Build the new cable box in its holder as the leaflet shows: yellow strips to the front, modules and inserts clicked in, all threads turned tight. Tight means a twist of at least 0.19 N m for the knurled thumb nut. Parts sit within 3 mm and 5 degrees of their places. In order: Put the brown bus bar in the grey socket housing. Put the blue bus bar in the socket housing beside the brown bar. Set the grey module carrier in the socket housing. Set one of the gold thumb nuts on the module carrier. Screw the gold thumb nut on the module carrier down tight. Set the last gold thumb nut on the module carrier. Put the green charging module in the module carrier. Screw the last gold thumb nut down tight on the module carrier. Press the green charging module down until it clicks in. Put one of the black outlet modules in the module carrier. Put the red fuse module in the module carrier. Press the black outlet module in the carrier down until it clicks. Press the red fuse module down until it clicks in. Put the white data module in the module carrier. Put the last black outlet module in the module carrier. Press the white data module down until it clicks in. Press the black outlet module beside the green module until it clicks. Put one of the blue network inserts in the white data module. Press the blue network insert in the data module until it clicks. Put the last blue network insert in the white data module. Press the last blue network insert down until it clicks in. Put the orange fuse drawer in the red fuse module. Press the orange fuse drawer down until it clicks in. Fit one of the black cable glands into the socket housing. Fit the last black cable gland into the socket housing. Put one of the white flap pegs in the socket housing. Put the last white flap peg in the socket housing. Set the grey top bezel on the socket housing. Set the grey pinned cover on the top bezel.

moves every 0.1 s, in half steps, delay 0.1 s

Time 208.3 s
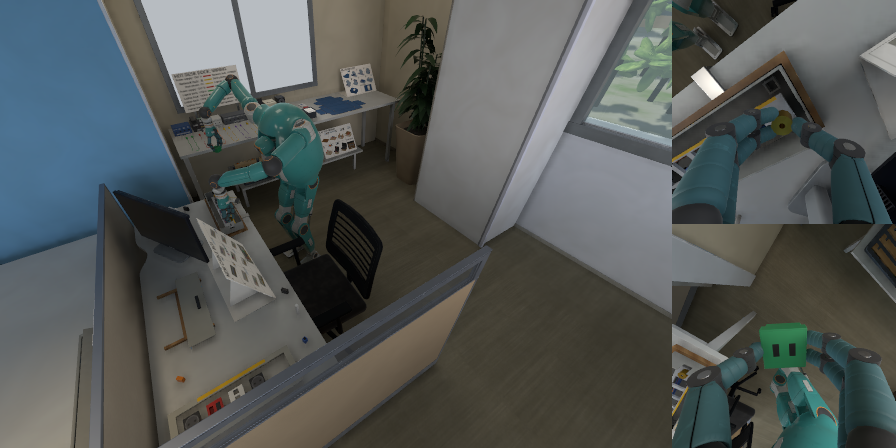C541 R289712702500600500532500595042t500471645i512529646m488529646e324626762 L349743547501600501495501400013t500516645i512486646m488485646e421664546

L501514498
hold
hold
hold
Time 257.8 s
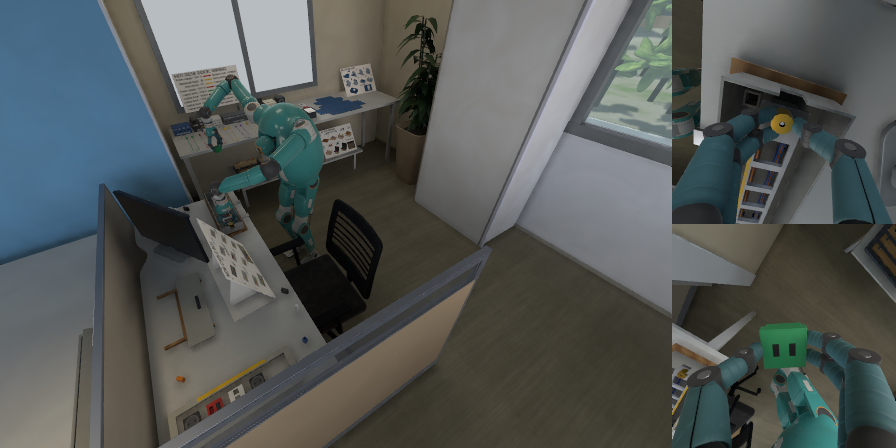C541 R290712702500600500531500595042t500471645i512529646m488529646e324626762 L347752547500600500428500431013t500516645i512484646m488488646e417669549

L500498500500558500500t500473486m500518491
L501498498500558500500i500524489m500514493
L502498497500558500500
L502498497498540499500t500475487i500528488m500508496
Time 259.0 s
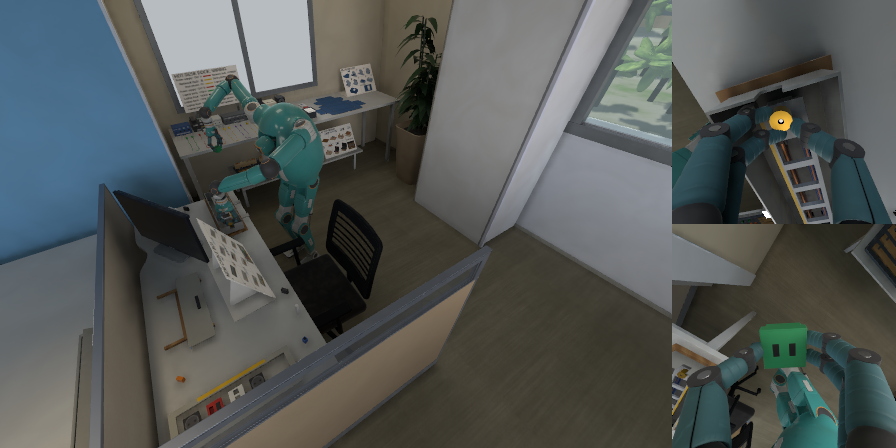C541 R290712702500600500531500595042t500471645i512529646m488529646e324626762 L346752548501600500402501479009t500514644i512480647m488496643e417669550

L501500494t500503500i500497500m500496500
Lt500504500i500496500m500492501
Lt500505500i500497499m500484502
Li500499499m500481503
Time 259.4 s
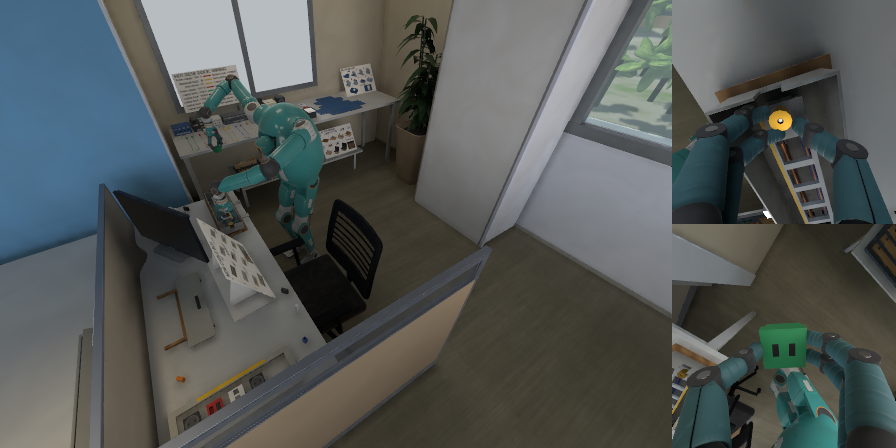C541 R290712702500600500531500595042t500470645i512529646m488529646e324626762 L346752548500600500402501480016t500518645i512476647m488494643e417669550

Li500503499m500480503
Lt500502501i500503500
Li500503500m500499501
Lm500504500
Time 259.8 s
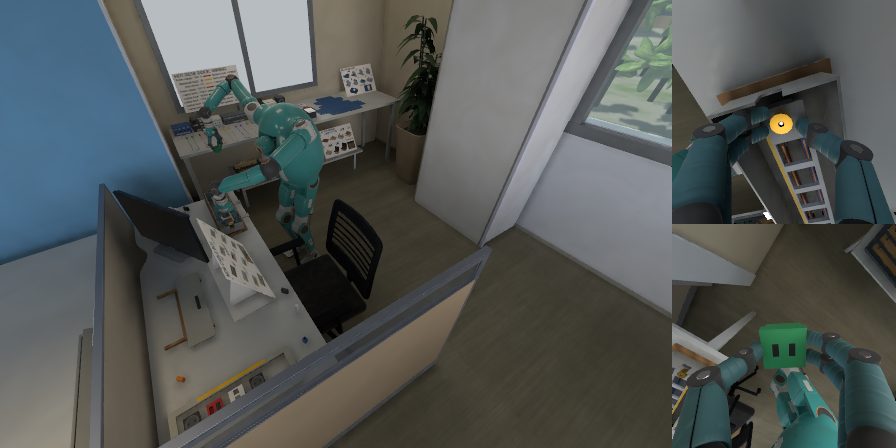C541 R290712702500600500531500595042t500470645i512529646m488529646e324626762 L347752547501600500402501480029t500522645i512477646m488474646e417669549

L500500500500490500500m500505500
L501500498499456502500
L501500498501426503500
L501500498502414501500
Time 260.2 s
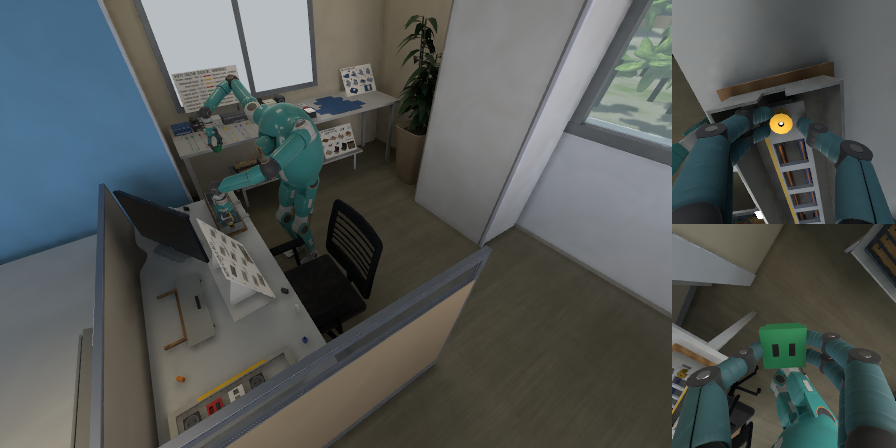C541 R290712702500600500531500595042t500470645i512529646m488529646e324626762 L347752547500600500406500466028t500523646i512478646m488478646e417669549

L501500498500426500500
L500498500500458500500
hold
hold
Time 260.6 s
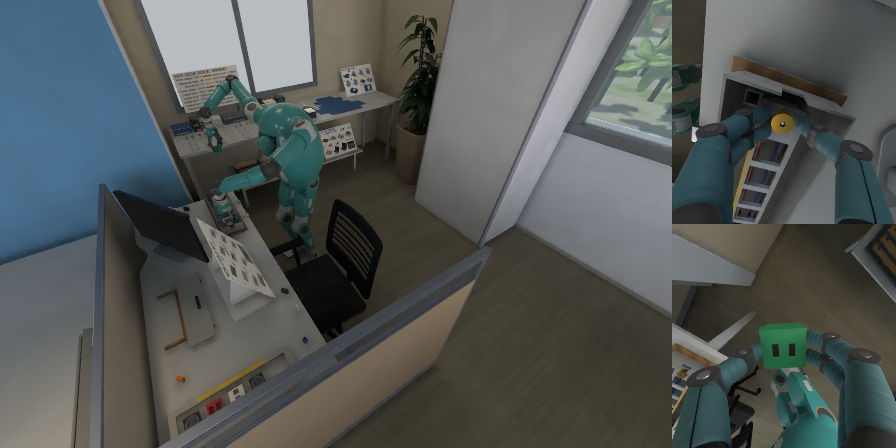C541 R290712702500600500531500595042t500470645i512529646m488529646e324626762 L347752547500600500435500424028t500523646i512478646m488478646e418669549

Lt500498500i500501500m500501500
Lt500494500i500505500m500505500
hold
Lt500494500i500505500m500505500
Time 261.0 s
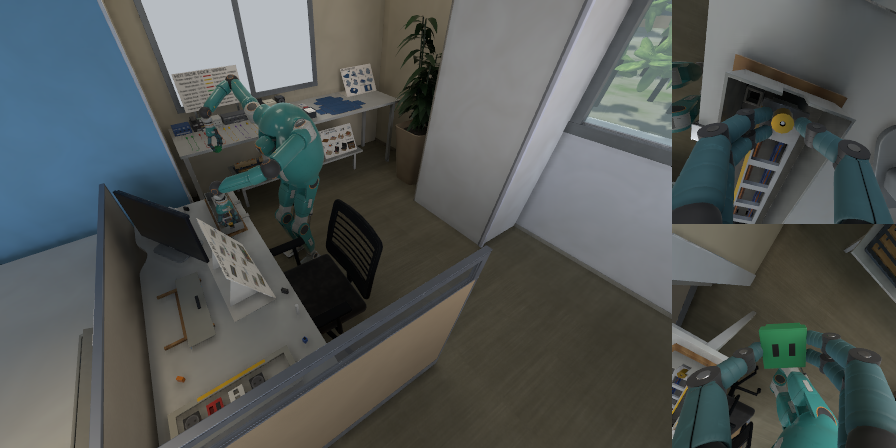C541 R290712702500600500531500595042t500470645i512529646m488529646e324626762 L347752547500600500435500424022t500519646i512481646m488481646e418669549

Lt500499500i500502500m500505500
Li500499500m500505500
Lm500505500
Lt500497499i500502500m500501500
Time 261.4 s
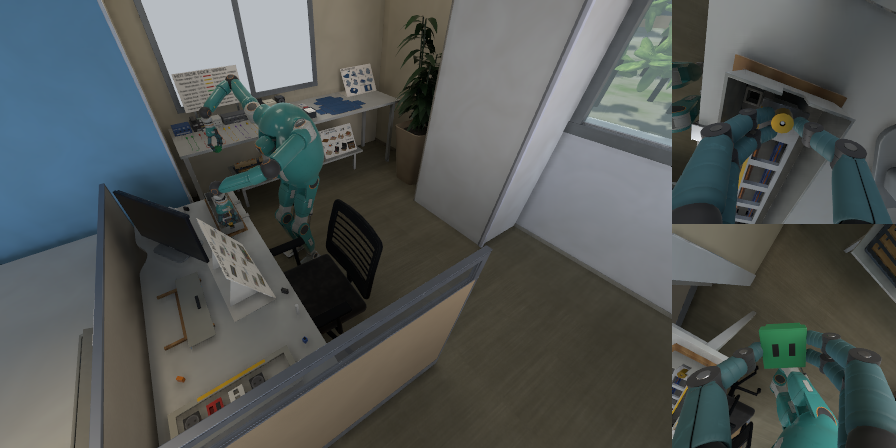C541 R290712702500600500531500595042t500470645i512529646m488529646e324626762 L347751547500600500435500424018t500518646i512481647m488486647e418669549

Lt500486495i500510497m500508497
Lt500478490i500517494m500514494
Lm500515493
Lt500479491i500516494
Lt500480491
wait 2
L500500500500518500500
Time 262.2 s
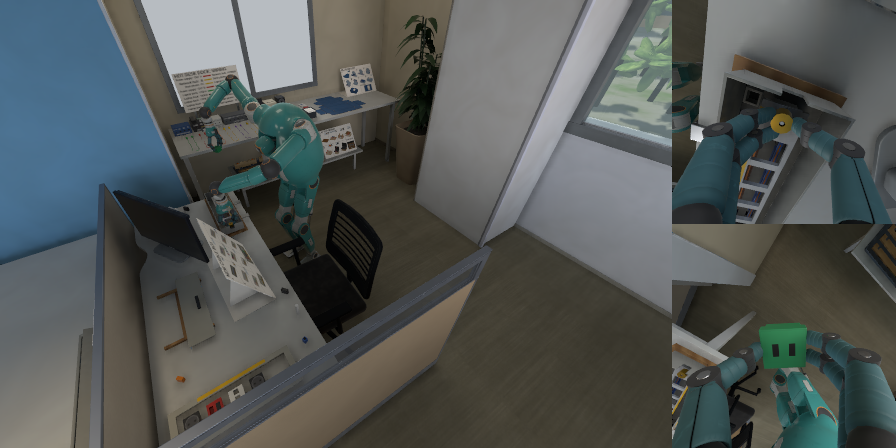C541 R290712702500600500531500595042t500470645i512529646m488529646e324626762 L347752547500600500435500424013t500516645i512483646m488488646e418669549

L499500502500542500500
L499500502500554500500t500478489i500518493m500515493
L501500503498558499500t500475487i500520491m500517492
L501500498498558499500t500473486i500524490m500516493
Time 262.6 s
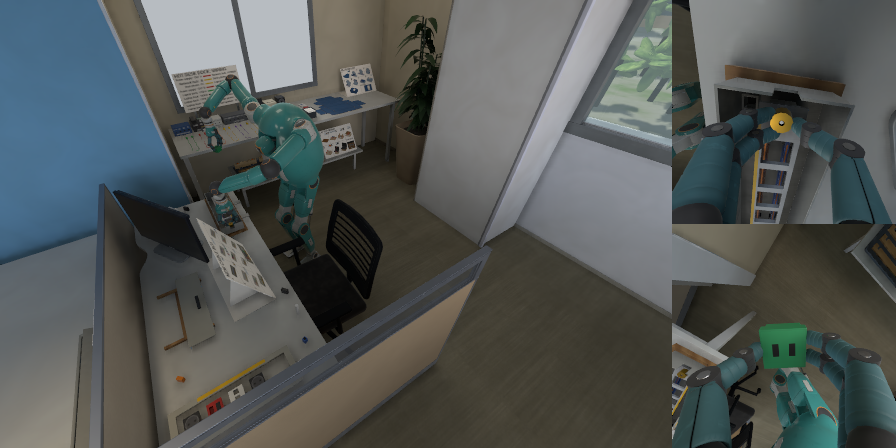C541 R290712702500600500531500595042t500470645i512529646m488529646e324626762 L347752547500600501418500443012t500515645i512483647m488490645e417669549

L502498497500558500500t500474486i500525489m500513494
L502498497500542500500i500527488m500510495
Li500529487m500506497
Lt500474486m500501501
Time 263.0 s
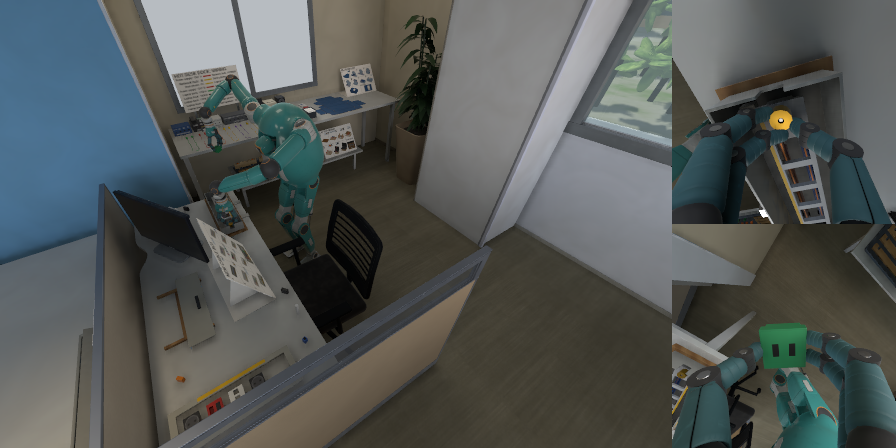C541 R290712702500600500531500595042t500470645i512529646m488529646e324626762 L346752548500600500402500478007t500513645i512480647m488499641e417669549

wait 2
Lt500477487i500527488m500501500
Lt500489496i500513496m500500499
Lt500501500i500500501m500499500
Lt500502500i500499500m500498500
Lt500503500i500498500m500497501
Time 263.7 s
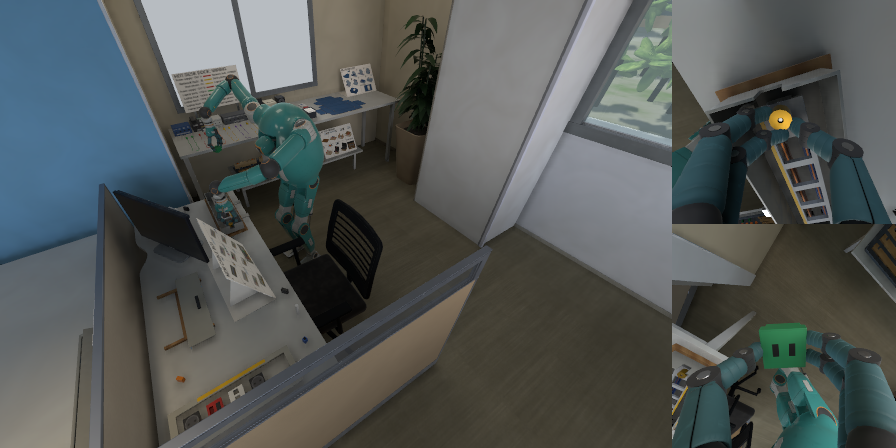C541 R290712702500600500531500595042t500470645i512529646m488529646e324626762 L346751548500600500402501480008t500514645i512479648m488499642e417669550

Lt500503499i500497499m500495500
Lt500507500i500494499m500483503
Li500496499m500477504
Li500500499m500474505
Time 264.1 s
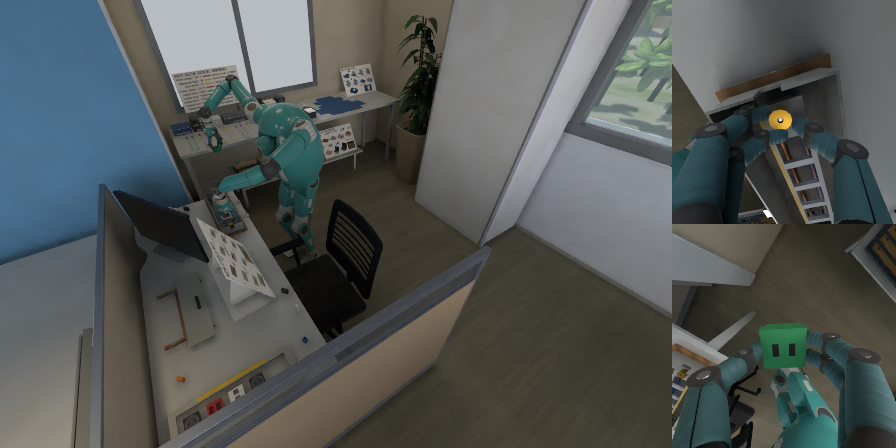C541 R290712702500600500531500595042t500470645i512529646m488529646e324626762 L346751548500600500402500480016t500519645i512475647m488496641e417669549

Li500504500m500475505
Lm500491502
Lm500502500
Lm500507500
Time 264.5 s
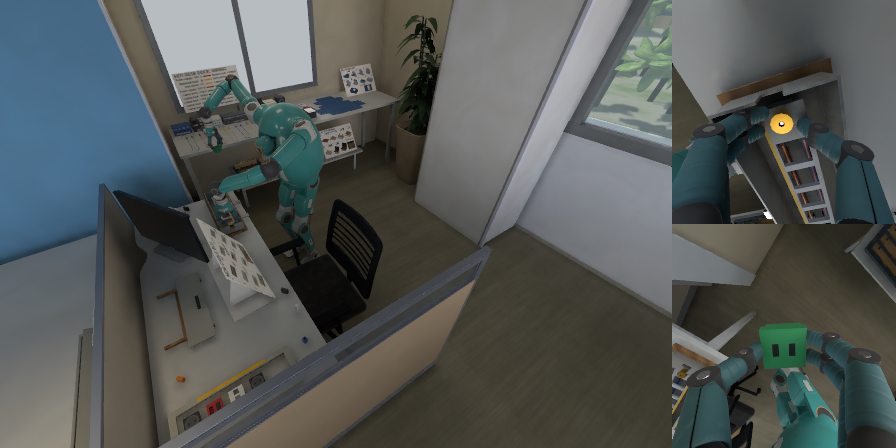C541 R290712702500600500531500595042t500470645i512529646m488529646e324626762 L347752547500600500402500480033t500523645i512476647m488470647e417669549

L500500500500480500500
L501500498500452500500
L501500498500436500500
L501500498499432502500m500501500
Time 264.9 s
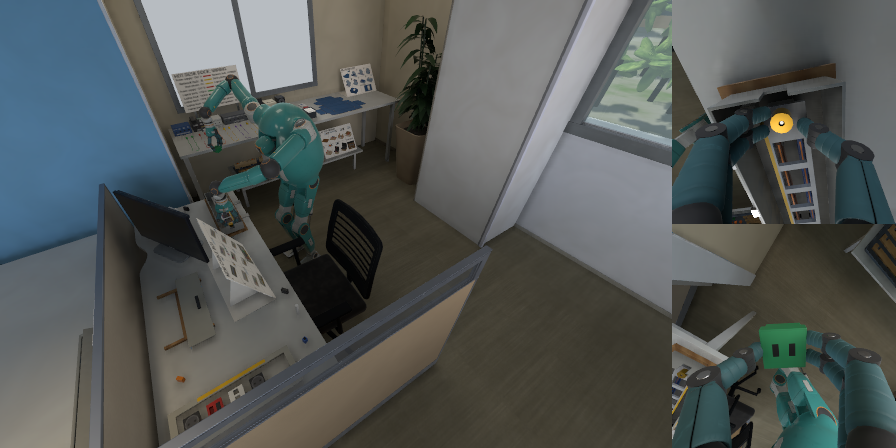C541 R290712702500600500531500595042t500470645i512529646m488529646e324626762 L347752547501600500407500463029t500523645i512477647m488477647e417669549

L501500498499452502500
hold
L500500500
hold
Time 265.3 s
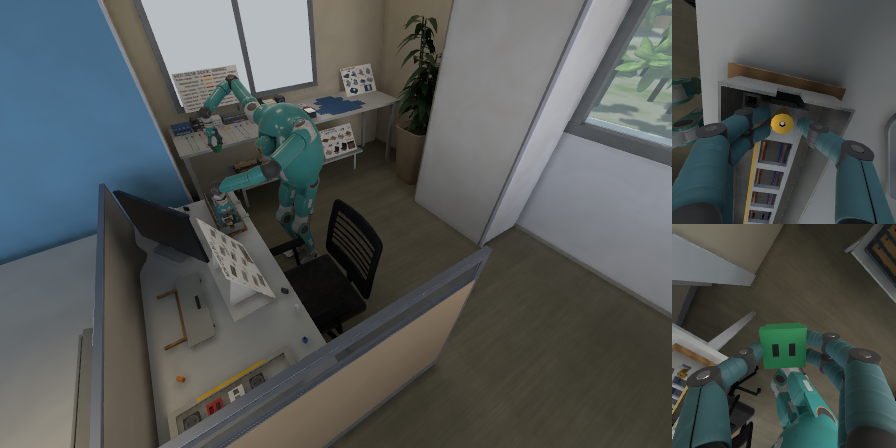C541 R290712702500600500531500595042t500470645i512529646m488529646e324626762 L347752547500600500425500434029t500523645i512477647m488477647e418669549

hold
R504504481500504500500 L500482500
R512508456500508500500 L500458500
R520514428500512500500 L512436495
R526520409500516500500 L531422491
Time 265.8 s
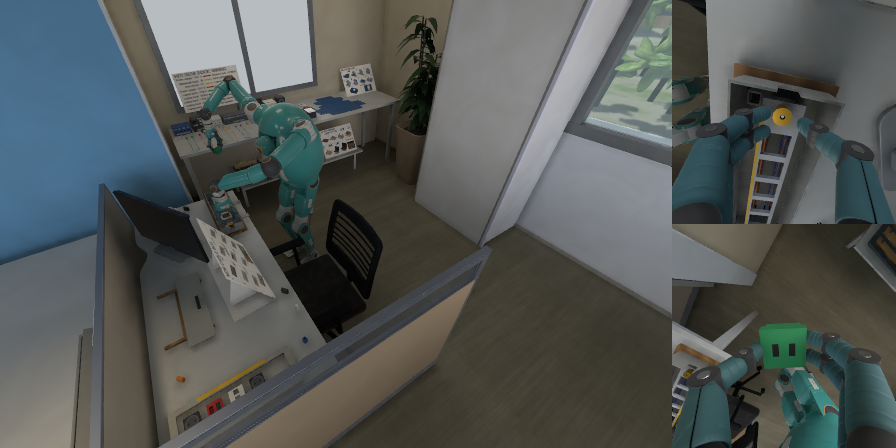C541 R291713696500600500536500593042t500470645i512529646m488529646e321627760 L347745547500600500425500434028t500523645i512477647m488477647e419667548

R529520401500518500500 L554422483e559444472
R527520400500520500500 L574432477
R527520400500520500500 L584442473
R528520398500518500500m500476492 L586440472
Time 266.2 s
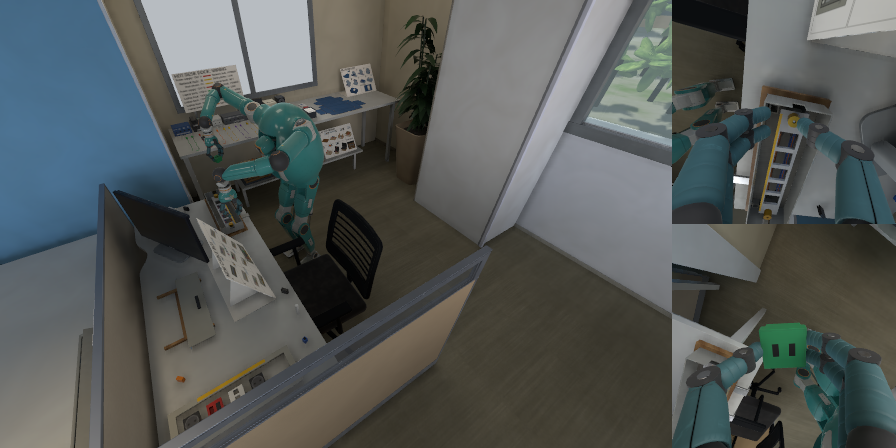C541 R297718674501600501548499588042t500470645i512529646m488529646e305634746 L361729543500600499425499434028t500523645i512477647m488477647e431656542

R527520400498518499500 L585440474
R528520398497520501500e456534397 L584442476
R529520401500520500500e464530392 L585442474501498498500
R527520400500518500500e474532391 L586442472
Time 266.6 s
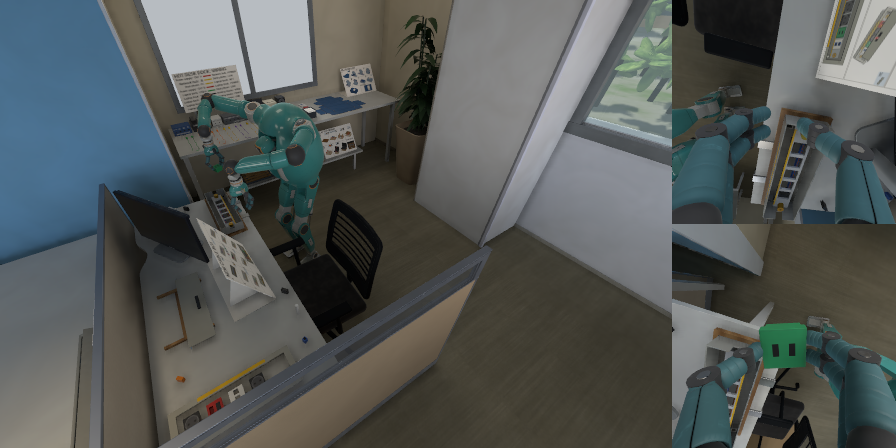C541 R303722651501600501560499580042t500470645i512529646m488529646e292643725 L380716537500600499425499434028t500523645i512477647m488477647e451647539

R527520400500518500500 L585442474
R528518398499518502500 L585438474
R528522402500518500500 L584444476
R526522401500518500500 L585442474
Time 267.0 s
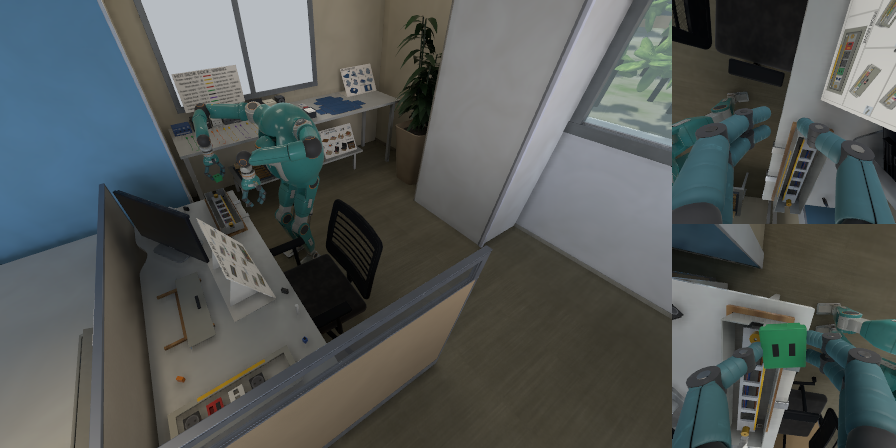C541 R309727628501600501571498570042t500470645i512529646m488529646e288651700 L399703531500600499425500434028t500523645i512477647m488477647e470639542

R527520400497518501500 L585442474
R528520398497518501500 L585442474
R527520400500520500500e533520401 L587440475
R528522402500518500500e540518405 L585440474
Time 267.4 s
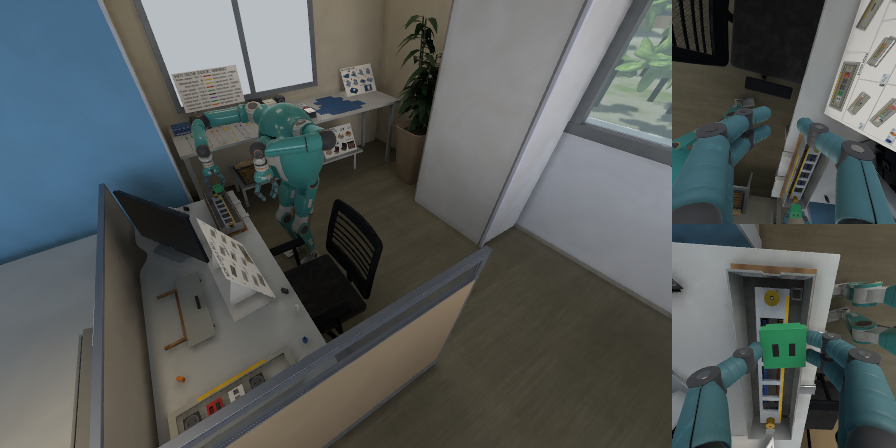C541 R315732606502600501580498559042t500470645i512529646m488529646e291658677 L418690525500600500425500434028t500523645i512477647m488477647e487634548

R520534428499512502500 L585442474
R511552462500508500500 L584442476501500498500
R504550486498504499500 L571450479
R499534497 L553464485
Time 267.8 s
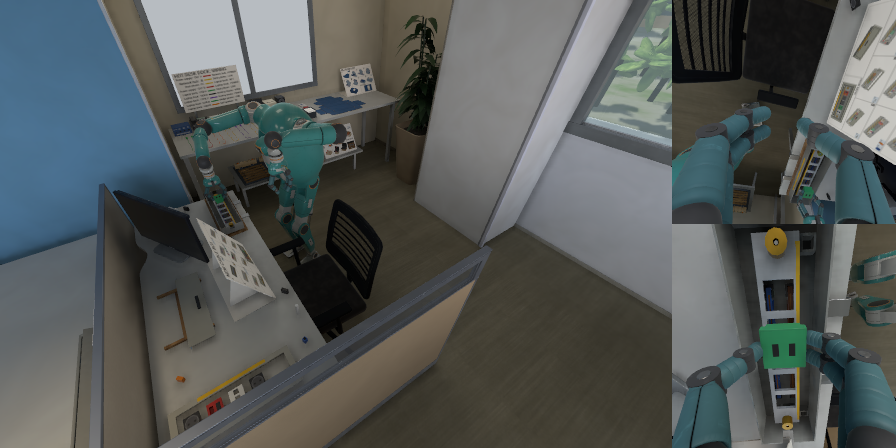C541 R319740592502600502586497552042t500470645i512529646m488529646e298663662 L436677519500600500425500434028t500523645i512477647m488477647e498630556

R499518502 L531478491
L512492495
R500502500
hold
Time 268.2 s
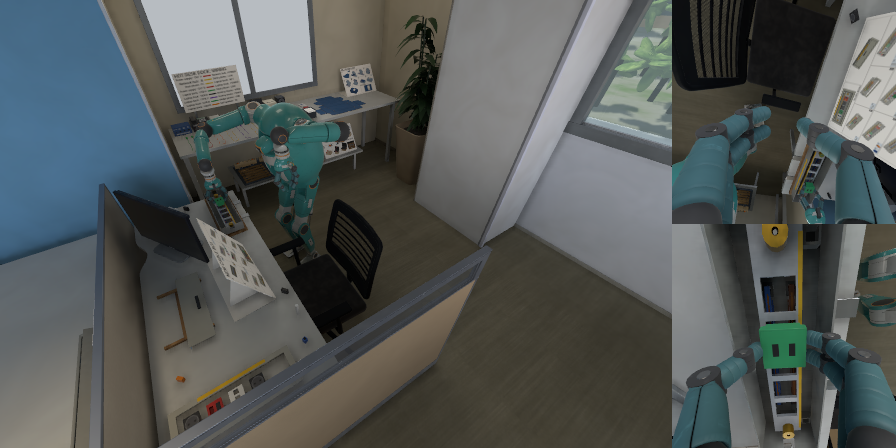C541 R319744592502600501585497552042t500470645i512529646m488529646e299666661 L442673517500600500425500434028t500523645i512477647m488477647e502629559

hold
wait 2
R498508499499500502500
R499516497496498502500
R501516498
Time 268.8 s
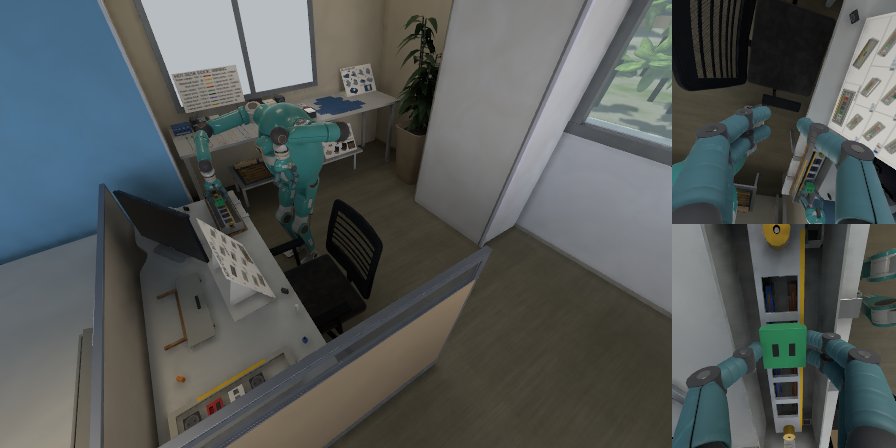C541 R318745592501600501585499552042t500470645i512529646m488529646e299666661 L442673517500600500425500434028t500523645i512477647m488477647e502629559

R500512500
R498510499
R500510500
R500510500
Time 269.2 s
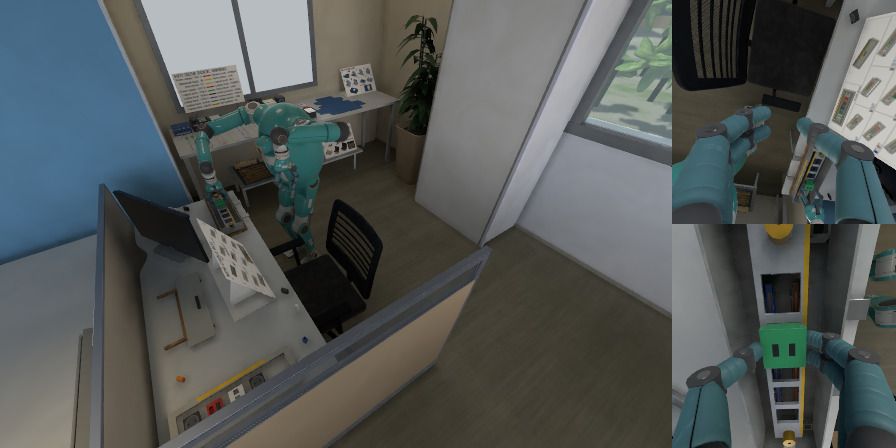C541 R318748592501600500585499553042t500470645i512529646m488529646e299668661 L442673517500600500425500434028t500523645i512477647m488477647e502630559

R500508500
hold
hold
hold
R500504500
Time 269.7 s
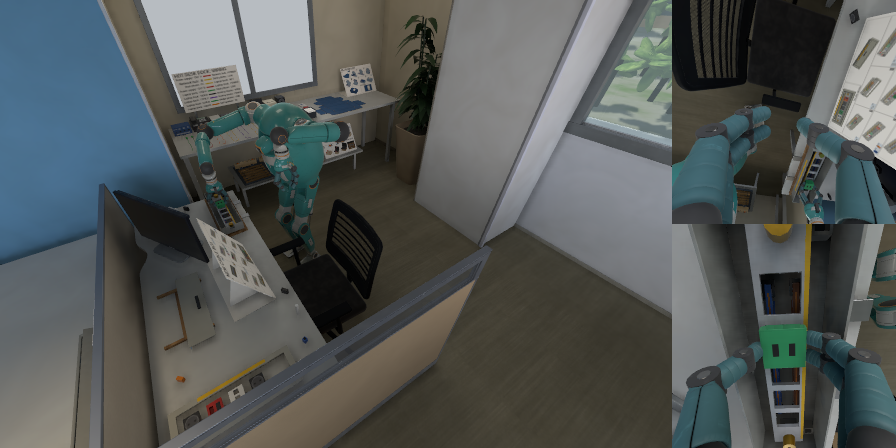C541 R318749592501600500585499553042t500470645i512529646m488529646e299669661 L442673517500600500425500434028t500523645i512477647m488477647e502629559

R500510500
hold
hold
hold
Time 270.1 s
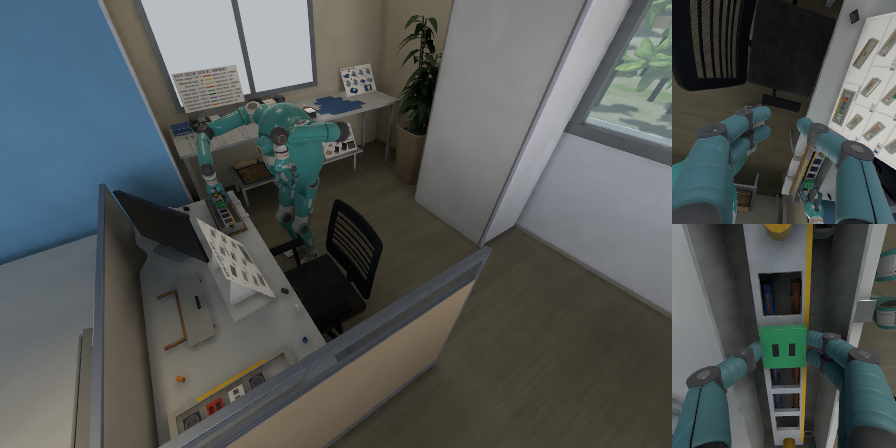C541 R318751592501600500585499553042t500470645i512529646m488529646e300670661 L442673517500600500425500434028t500523645i512477647m488477647e502630559

Rt500515496i500488497m500488497
Rt500499500i500499500m500499500
Rt500499500i500501500m500501500
Rt500498500i500503500m500503500
Rt500498500i500504500m500504500
Rt500498500
